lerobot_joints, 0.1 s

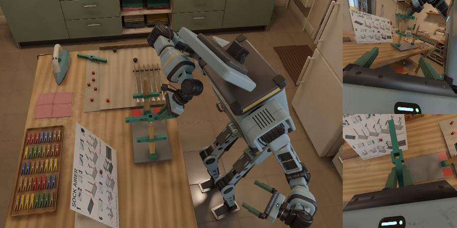R joints 148 9 -95 113 -96 95 115, 452 -3 318, 62 -16 -77, -24 -97 0, 16. L joints -6 17 69 118 -46 100 -64, 214 423 185, 56 -83 -1, -83 -56 0, 110. Torso joints 419. Base. Camera 768 850 1384, -26 -60 -76, -92 38 2
{"right_j1.pos": 147.9, "right_j2.pos": 9.3, "right_j3.pos": -95.3, "right_j4.pos": 112.5, "right_j5.pos": -96.3, "right_j6.pos": 95.3, "right_j7.pos": 114.7, "right_grip.pos": 14, "left_j1.pos": -5.6, "left_j2.pos": 17.2, "left_j3.pos": 68.7, "left_j4.pos": 118.5, "left_j5.pos": -46.0, "left_j6.pos": 100.4, "left_j7.pos": -64.0, "left_grip.pos": 100, "t1.pos": 419.0, "forward.pos": 0.0, "left.pos": 0.0, "turn_left.pos": 0.0}

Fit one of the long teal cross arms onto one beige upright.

{"right_j1.pos": 146.7, "right_j2.pos": 8.6, "right_j3.pos": -96.5, "right_j4.pos": 113.6, "right_j5.pos": -98.1, "right_j6.pos": 94.9, "right_j7.pos": 116.7, "right_grip.pos": 0, "left_j1.pos": -5.6, "left_j2.pos": 17.2, "left_j3.pos": 68.7, "left_j4.pos": 118.4, "left_j5.pos": -46.0, "left_j6.pos": 100.4, "left_j7.pos": -64.1, "left_grip.pos": 100, "t1.pos": 419.0, "forward.pos": -0.1, "left.pos": 0.1, "turn_left.pos": 0.0}
